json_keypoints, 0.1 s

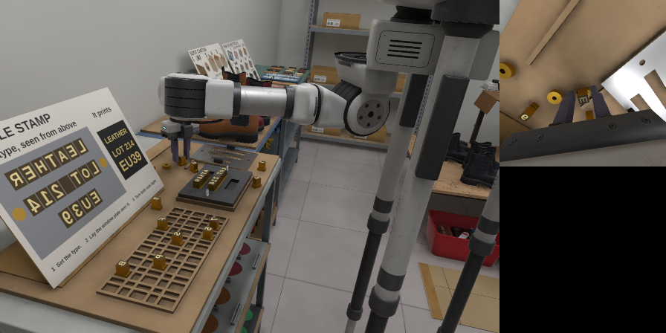R 739 -161 38, -1 1 -100, -50 -87 0, 30. Base. Camera 264 805 502, 23 -88 -42, -96 -28 6
{"arm": {"points": [740.1, -161.6, 158.1, 751.9, -139.0, 38.2, 726.7, -182.4, 38.0]}, "base": [0.0, 0.0, 0.000]}

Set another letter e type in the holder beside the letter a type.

{"arm": {"points": [740.1, -161.3, 158.4, 744.4, -151.7, 38.4, 734.3, -169.2, 38.4]}}
